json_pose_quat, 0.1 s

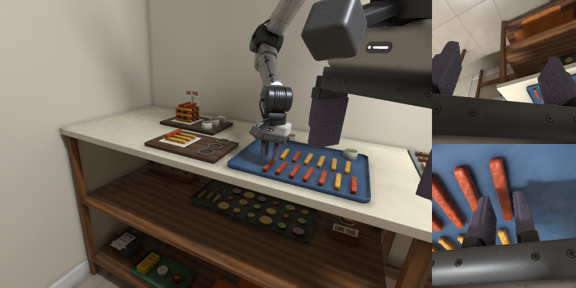R 201 -220 47, 0 0 -100, 55 -83 0, 24. L 461 229 265, 0 0 -100, 0 -100 0, 94. Base. Camera 680 353 346, -42 -84 -35, -90 44 4
{"right": {"position": [0.201, -0.220, 0.047], "rotation": [0.001, 0.957, 0.289, 0.002], "gripper": 0.024}, "left": {"position": [0.461, 0.229, 0.265], "rotation": [0.000, 1.000, 0.000, 0.000], "gripper": 0.094}, "base": [0.000, 0.000, 0.000]}

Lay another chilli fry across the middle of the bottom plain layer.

{"right": {"position": [0.200, -0.220, 0.022], "rotation": [-0.002, 0.957, 0.288, -0.001], "gripper": 0.021}}
